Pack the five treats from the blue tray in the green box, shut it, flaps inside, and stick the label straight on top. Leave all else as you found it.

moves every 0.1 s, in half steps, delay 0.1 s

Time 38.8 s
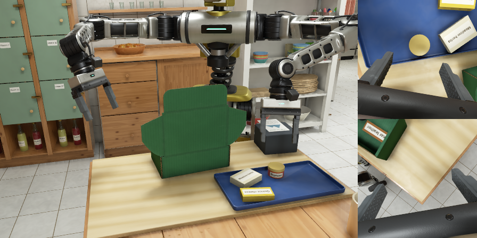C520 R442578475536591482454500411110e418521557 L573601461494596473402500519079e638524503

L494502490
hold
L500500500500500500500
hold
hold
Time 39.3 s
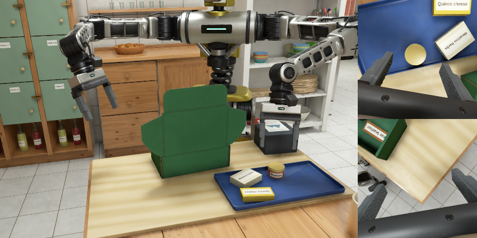C520 R442578475536591481454500411110e418521557 L572602458494596473402500522079e637524502

L499524497
L499548493
L499564493e483524489
L501564494e481522488
L500556496
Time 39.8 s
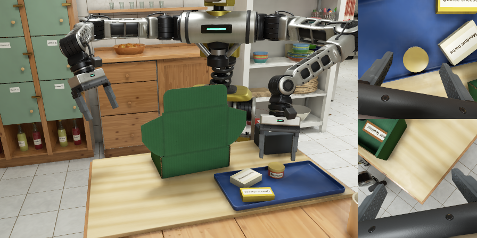C520 R442578475536591481454500411110e418521557 L572614457494596473402500522079e633529500

L501544498
L500524500
hold
L500500500
L500500500500500500461
hold
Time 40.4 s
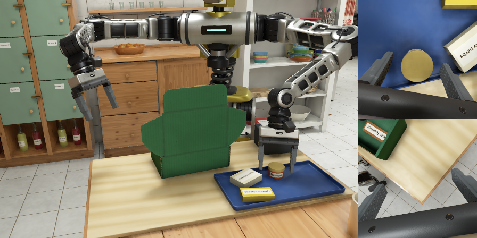C520 R442578475536591481454500411110e418521557 L572620457494596473402500522079e632532499

hold
hold
hold
hold
L500476500500500500490
L501450503
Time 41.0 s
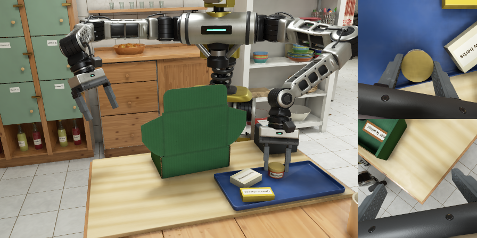C520 R442578475536591482454500411110e418521557 L572619457494596473402500522048e632531499

L503424508
L508410520500498500500
Re501500498 L514410543500496500500e538456528
L515422564501494498500
L498442580503492499500
